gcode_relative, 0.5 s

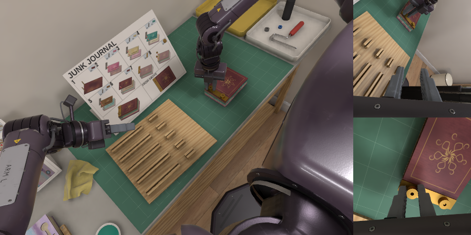R 472 -237 59, 0 0 -100, -91 -41 0, 18. L 495 133 250, -32 -76 -57, -71 -21 67, 26. Base. Camera 118 250 831, 41 -33 -85, -77 -63 -13

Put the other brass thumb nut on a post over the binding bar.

T1 G91 G1 X-1.5 Y0.2 Z-0.6 A-0.2 B0.1 C-48.9 S0.1
